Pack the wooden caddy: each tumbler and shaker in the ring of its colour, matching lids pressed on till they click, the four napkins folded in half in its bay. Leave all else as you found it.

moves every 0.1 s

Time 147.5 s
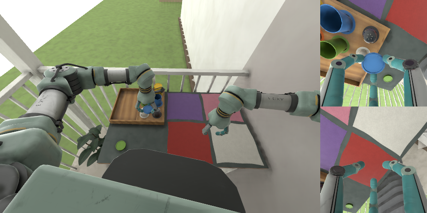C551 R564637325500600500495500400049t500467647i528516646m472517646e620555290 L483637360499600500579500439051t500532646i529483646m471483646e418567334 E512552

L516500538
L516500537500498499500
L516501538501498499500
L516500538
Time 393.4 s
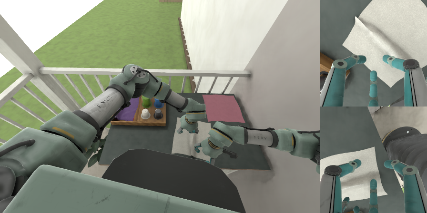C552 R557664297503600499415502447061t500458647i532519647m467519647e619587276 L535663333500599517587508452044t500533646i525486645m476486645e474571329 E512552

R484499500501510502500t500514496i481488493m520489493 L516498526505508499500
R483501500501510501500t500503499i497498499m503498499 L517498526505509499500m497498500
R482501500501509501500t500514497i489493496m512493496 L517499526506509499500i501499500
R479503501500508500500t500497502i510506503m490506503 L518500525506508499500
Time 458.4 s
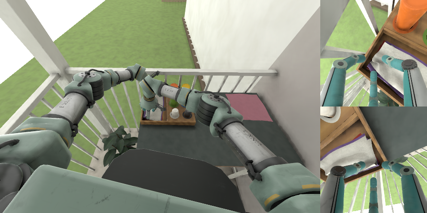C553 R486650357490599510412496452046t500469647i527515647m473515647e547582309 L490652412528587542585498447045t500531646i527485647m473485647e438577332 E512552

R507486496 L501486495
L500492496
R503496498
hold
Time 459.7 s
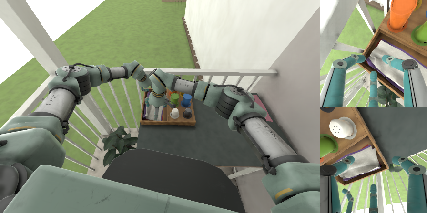C553 R499639354490599510412496452107t500437647i553530648m447530648e563576311 L487644405528587542585498447049t500533646i528484647m472484647e428570331 E512552

R548478493499499500500t500476499i522513499m478513499 L490484469t500520500i518489500m482490500
R551484495500494498500t500485500 L490487470497496500500t500525500i522487500m478487500
R552488498501489497500t500493500 L490490471494492501500t500523500i521488500m479488500
R553494501502485496500t500498500 L491493471492489503500
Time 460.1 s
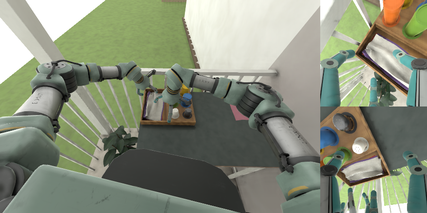C553 R517634353491599510416499445142t500419647i571541646m429541647e579573309 L484640395525588540588497452105t500561647i552470647m448470647e418565329 E512552

R554497503502485495500 L490495468491488503500
R555499504502485495500 L488496465491488503500
R555500504501485495500 L488496464491488503500
R555500504502485495500 L488497463491488503500
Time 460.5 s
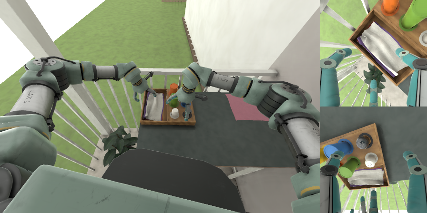C553 R536634354495599511428504431142t500418647i571541646m429541647e592569305 L479639383516593533594496466114t500565647i556468647m444468647e414561328 E512552

R555500505502485495500 L490498464491488504500
R555502505502485495500 L491498464491488504500
R554504507502485495500 L493498465491489503500
R553507508502485495500 L495498464491489503500
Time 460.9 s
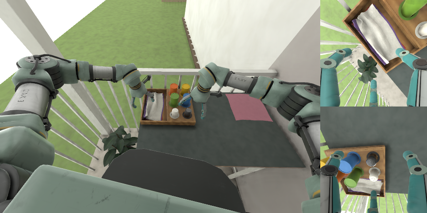C553 R555634357499599513442510419142t500418647i571541646m429541647e603566300 L476638371509596525598496480114t500565647i556468647m444468647e411559327 E512552

R552510509503486495500 L497499464491490503500
R552513511504487495500 L500500463491492503500
R551516512504488496500 L502501461492493502500
R549519513505488496500 L504501460492494502500
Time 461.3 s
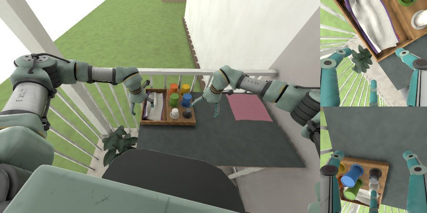C553 R570638361501599517455515412142t500418647i571541646m429541647e611566295 L475638360504598517599498489114t500565647i556468647m444468647e411558327 E512552

R548521514505488496500 L506502460492495501500
R547523515505489495500 L508503461492495501500
R547523516505489495500 L510503462492496501500
R546523516505489496500 L510502466493496501500
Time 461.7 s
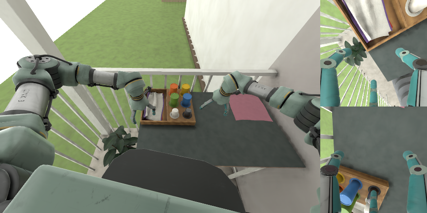C552 R589647367504597523470523407142t500418647i571541646m429541647e614570292 L478639345502600507600499496114t500565647i556468647m444468647e411559327 E512552

R543522515505489496500 L509502470494497501500
R537519512504491497500 L507502475495497501500
R531515510504492497500 L506502480496497501500
R522510507503495498500 L504501486
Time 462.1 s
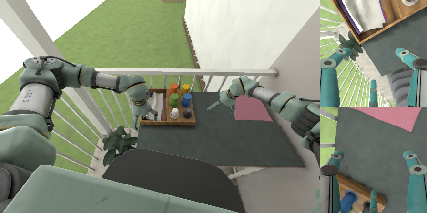C552 R599648375504596528482528406142t500418647i571541646m429541647e612569294 L478634339500600501600500501114t500565647i556468647m444468647e411555330 E512552

R514507504502497498500 L503501490498499500500
R507504502
hold
hold
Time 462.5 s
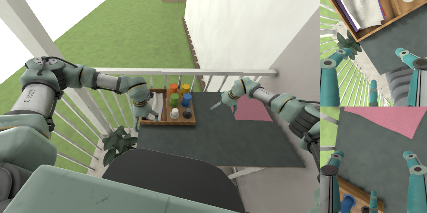C552 R601649376505596529484529406142t500418647i571541646m429541647e611570294 L479634337500600500600500501114t500565647i556468647m444468647e412555330 E512552

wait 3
R499499499
R498499499 L499501500
hold
hold
L499500499
hold
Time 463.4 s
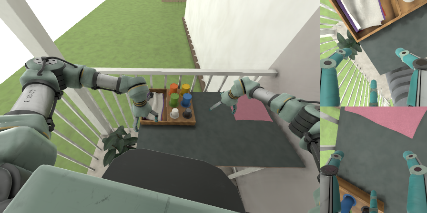C552 R601649376505596529484529406142t500418647i571541646m429541647e611570294 L478634337500600500600500501114t500565647i556468647m444468647e412555330 E512552

hold
B501497500
B503488500
B505476501
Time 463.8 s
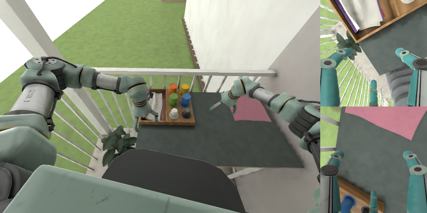C552 R603649377505596529485529406142t500418647i571541646m429541647e613570294 L480635338501600500600499501114t500565647i556468647m444468647e413555330 E512552

L504500499500500501500 B508463501
B510453501
B511446501
B512442501
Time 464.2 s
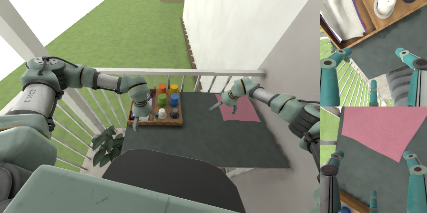C552 R605656374505596529483529406142t500418647i571541646m429541647e611576292 L482641337500600500600500500114t500565647i556468647m444468647e412562330 E512552

R499499499500499500500 B513442501
B512445501
B510451501
B509459501
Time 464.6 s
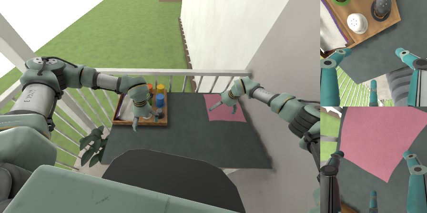C551 R601654377504596529485529405142t500418647i571541646m429541647e611574295 L479639338500600500600500501114t500565647i556468647m444468647e411560331 E512552

B507470501
B503483500
hold
hold
